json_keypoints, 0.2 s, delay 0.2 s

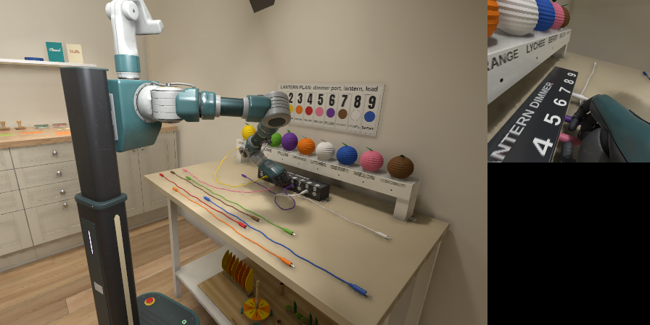R 492 -406 24, 36 -31 -88, -40 -91 16, 7, tips 17 31 106, 18 63 108, 6 43 72, -10 41 63, -21 39 57. Base. Camera -526 -763 442, 84 47 -29, 49 -87 2
{"arm": {"points": [448.8, -368.7, 130.3, 497.1, -393.4, 22.4, 486.4, -417.8, 26.6], "thumb": [16.9, 31.3, 105.9], "index": [17.7, 63.3, 107.7], "middle": [6.5, 43.2, 72.4], "ring": [-9.7, 40.8, 63.5], "little": [-21.2, 39.2, 56.5]}, "base": [0.0, 0.0, 0.000]}

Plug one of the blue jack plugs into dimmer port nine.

{"arm": {"points": [436.6, -360.6, 187.8, 485.1, -385.0, 79.9, 474.2, -410.0, 84.1], "thumb": [16.9, 30.7, 106.7], "index": [17.6, 63.2, 107.5], "middle": [6.5, 43.2, 74.4], "ring": [-9.7, 40.7, 64.9], "little": [-21.5, 39.2, 59.6]}}
